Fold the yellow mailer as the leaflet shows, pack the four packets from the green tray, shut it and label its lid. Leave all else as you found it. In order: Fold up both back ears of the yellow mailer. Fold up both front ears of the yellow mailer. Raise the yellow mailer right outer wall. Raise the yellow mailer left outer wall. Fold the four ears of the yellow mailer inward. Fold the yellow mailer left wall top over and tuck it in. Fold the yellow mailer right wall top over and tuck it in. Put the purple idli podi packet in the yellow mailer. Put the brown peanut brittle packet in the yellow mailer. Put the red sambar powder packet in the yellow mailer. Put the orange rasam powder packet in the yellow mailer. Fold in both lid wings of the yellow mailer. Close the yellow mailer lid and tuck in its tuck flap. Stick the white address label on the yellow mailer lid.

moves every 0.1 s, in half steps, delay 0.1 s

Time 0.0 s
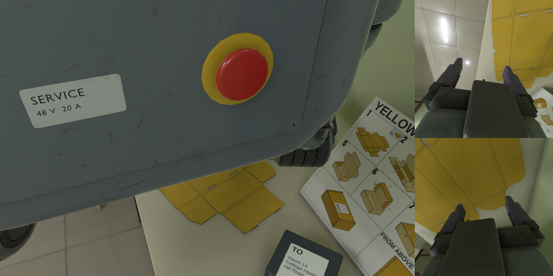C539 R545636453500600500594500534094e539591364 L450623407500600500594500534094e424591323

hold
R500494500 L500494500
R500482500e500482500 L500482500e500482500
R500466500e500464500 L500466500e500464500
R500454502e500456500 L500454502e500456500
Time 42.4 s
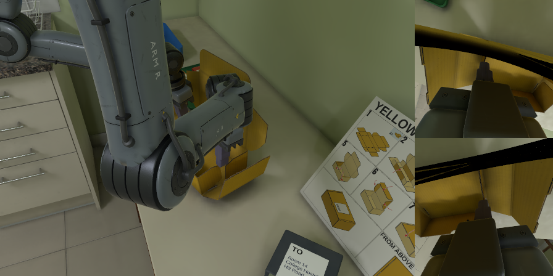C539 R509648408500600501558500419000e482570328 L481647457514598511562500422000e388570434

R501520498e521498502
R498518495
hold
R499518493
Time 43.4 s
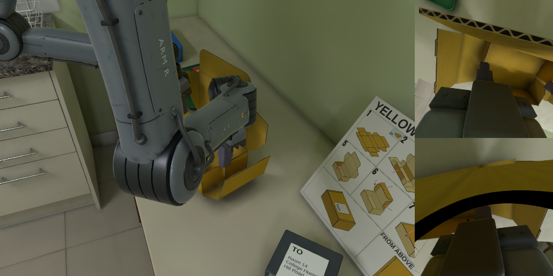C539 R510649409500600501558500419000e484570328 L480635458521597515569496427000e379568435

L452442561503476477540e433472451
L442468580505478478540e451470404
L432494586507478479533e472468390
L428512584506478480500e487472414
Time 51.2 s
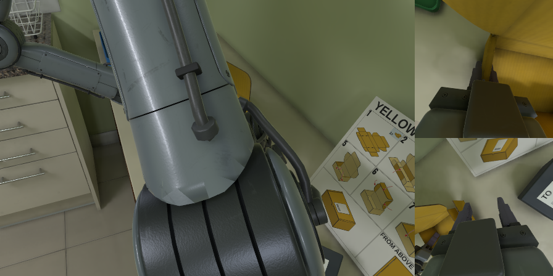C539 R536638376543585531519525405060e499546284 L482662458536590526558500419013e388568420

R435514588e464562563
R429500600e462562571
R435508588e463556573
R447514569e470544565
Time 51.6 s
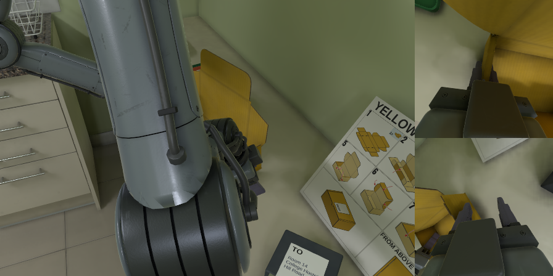C539 R523643394543585531519525405060e491559299 L482662458536590526558500419013e388568420

R458514557498498499500e479532557
R466512547496494498500e488524548
R470512543491486495500
R482520534487474491500
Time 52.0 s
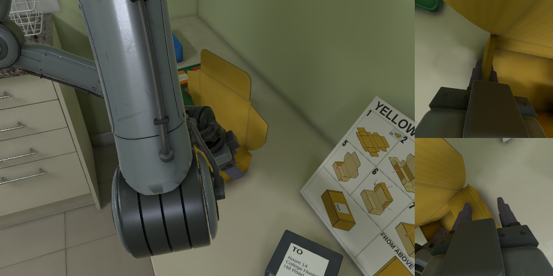C539 R514645406543585531522524405060e488565310 L482662458536590526558500419013e388568420

R492532523482464488500
R502540510480464487500
R508542502481466490500
R515546497475472496500
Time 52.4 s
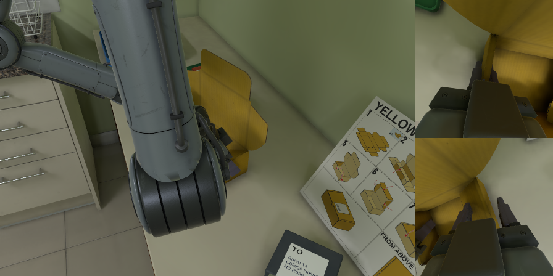C539 R513652411543585531547509412060e492566316 L482662458536590526558500419013e388568420

R518546496472478501500
R512534499482488504500
R505520498492496502460
R502508496497500501460
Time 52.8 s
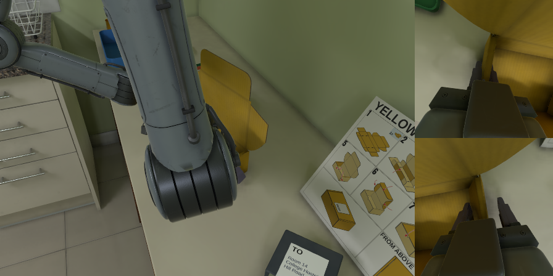C539 R516660412539589524558496419060e493567321 L482662458536590526558500419013e388568420

R502502496500500500460
R502500496500500500460
R506500492499502497460
R508502489497502496490
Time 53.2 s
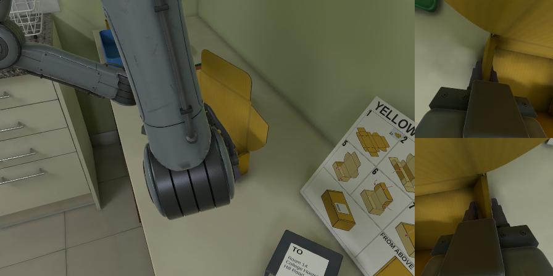C539 R515660412538589525559497419027e493567320 L483662458536590525558499418013e388568420

R503504495496500498490
R497502501496500498493
R497502501496500498493
R497502501496500498493
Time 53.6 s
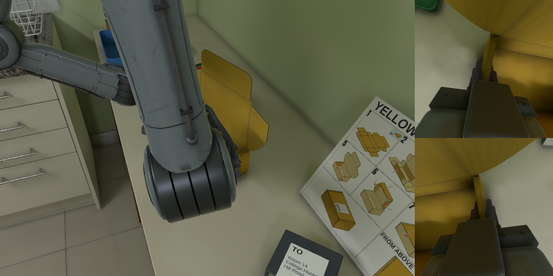C539 R516660411538589525559498419015e493567320 L482662458536590525558500419013e388568420

R500500500496502498479
R500498500
hold
hold
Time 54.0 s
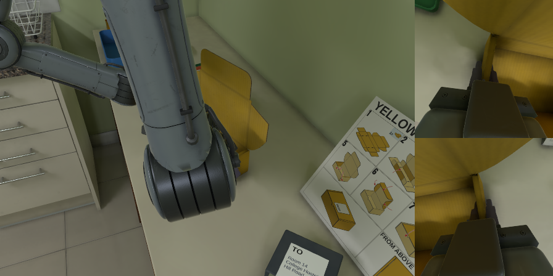C539 R516660411538589524558497419013e493567320 L482662458536590525558500419013e388568420

hold
R500500500
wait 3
R500506500497500496508
R500510500
R500512500
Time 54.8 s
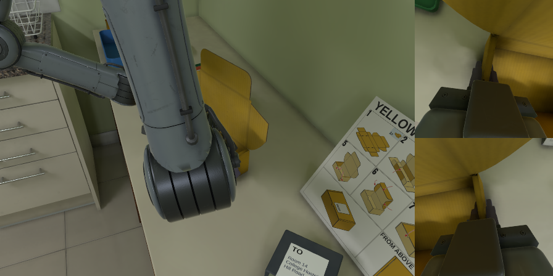C539 R516661411538589525558498419013e493567320 L482662458536590526558500419013e388568420

R500514500
R500518500494500494500
R498518499492500494508
R498518499
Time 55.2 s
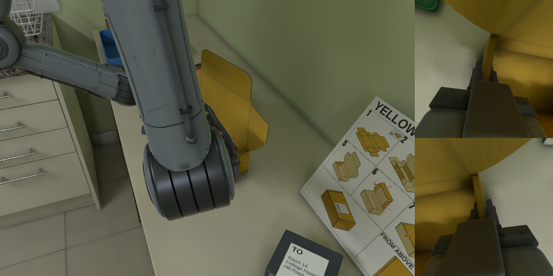C539 R516661411539589523558496419016e493568321 L482662458536590526558500419013e388568420

R498520499497500496508
hold
hold
R498514504504502500500
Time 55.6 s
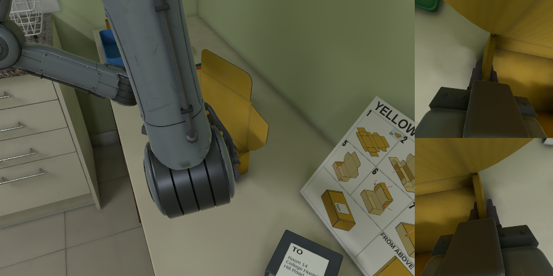C539 R516662411539590522559495419016e493568322 L482662458536590526558500419013e388568420

R498512504510502503500
R498510504509500500508
R499510502505500498500
hold
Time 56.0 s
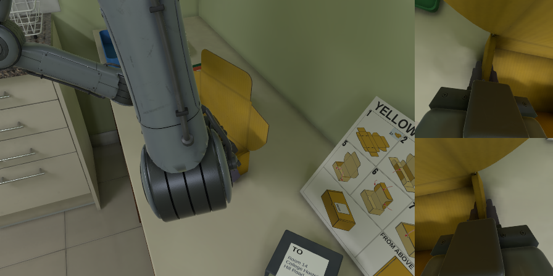C539 R516662411536590525558500418015e492568320 L482662458536590526558500419013e388568420

hold
hold
hold
hold
R500510500
hold
hold
hold
R500510500502498496508
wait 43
R500510500504498497490 L497510501
R500502500e509498500 L497504501
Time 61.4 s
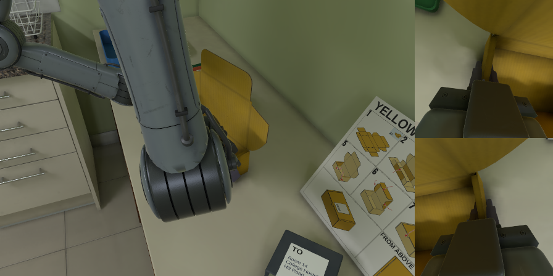C539 R516662411536590525558500418015e492567320 L482662458536590526558500419013e388568420

R500494500 L497496501
L497494501
R499498502
hold
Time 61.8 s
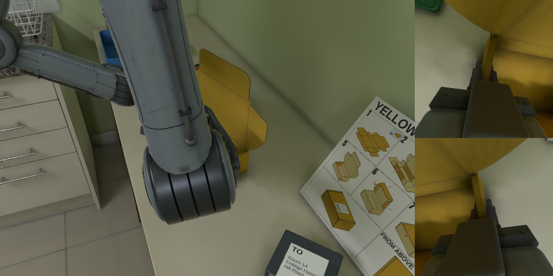C539 R515661411536589527558501419013e493567319 L482661458537589527558500419013e387568420

hold
hold
hold
B502502498
B509507492
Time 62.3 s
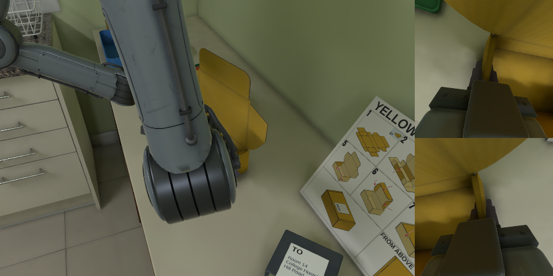C539 R516661411537589527558500419013e493567320 L482661458537589527558500419013e387568420

B518515484
B527523476
B535529468
B542533462
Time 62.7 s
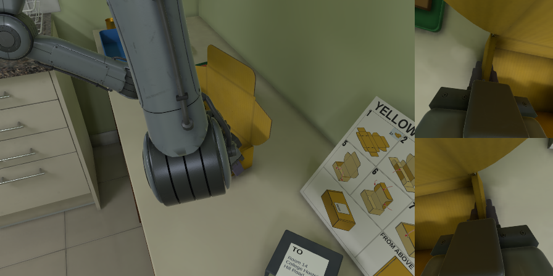C539 R521661419538589524552501415013e492567329 L490661468539589524552500415013e394568437

B547537459
B549539457
B550539456
B549538456
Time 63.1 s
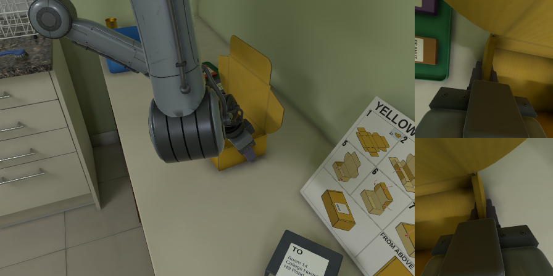C539 R532661434541589519541501409013e492567348 L509661486542589519541500409013e409568468

B545536459
B540532464
B533526470
B525520478
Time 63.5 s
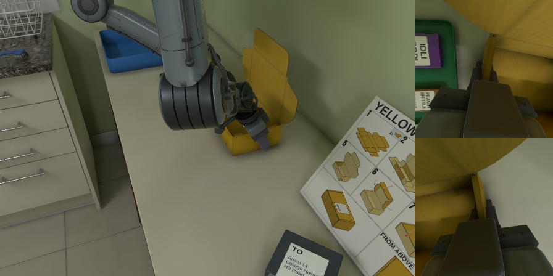C539 R544661445543589514530501405013e494567363 L527661499544589514530500405013e425568492

B516513486
B507506494
hold
hold
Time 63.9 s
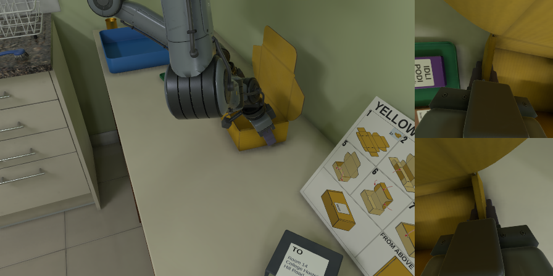C539 R547661447543589513528501404013e495567367 L531661502544589513528500404013e429568498

hold
hold
R500504500 L500502500
R500506500500500500523 L500506500500500500523
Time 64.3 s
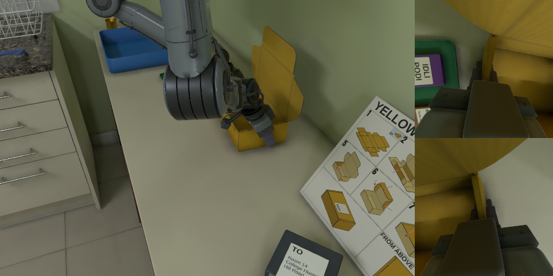C539 R547661446543589513528501404013e495567367 L530661502544589513528500404013e429568497

hold
L500504500
R500504500
hold
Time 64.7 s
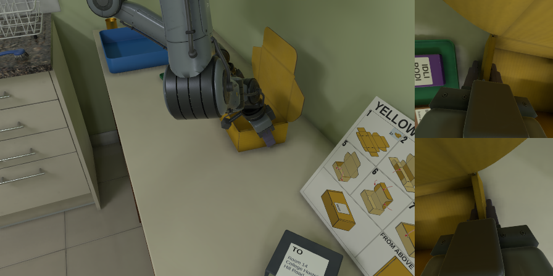C539 R547661446542590513528501404021e495567368 L531661502543589512528500404037e429568497

hold
hold
hold
R498496498500500500500 L498496500500500500500
R492454497497500506500 L492450499499500508500
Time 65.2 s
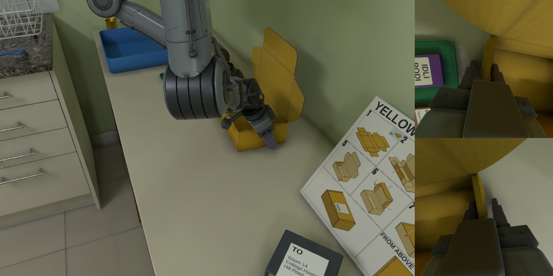C539 R547661446543590513528501404036e495567367 L530661502543589512528500404036e429568497

R487406494496500514500 L484398498496500514500
R485384492493498517500 L479376503495500518500
R486388488493494517540 L475386517495500518500
R502414476493482517540 L469432544496500512500
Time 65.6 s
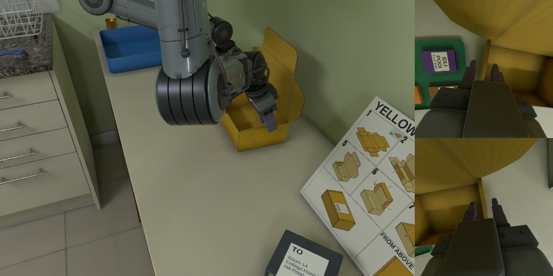C539 R544638445532594510530500405036e491564359 L526638503532594509528500404036e423566500

R516442458494470515540 L462480567
R520458446492464513540 L458502579500500502500
R525466441492460513540 L459506583
R531470440492458513534 L461510585
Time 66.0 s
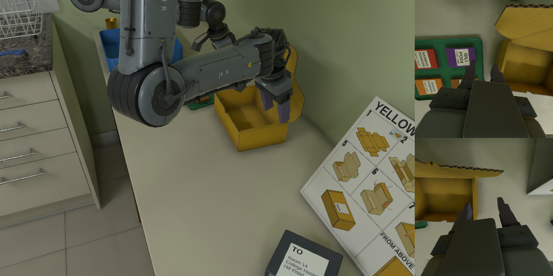C539 R548627434519597512554500416075e470567370 L518636519530595508528500404036e415563497

R520478448494464511500 L465508574
R508490473497482506500e476502577 L480504538
R503498490498496502500e487498516
Re491496495 L500502498
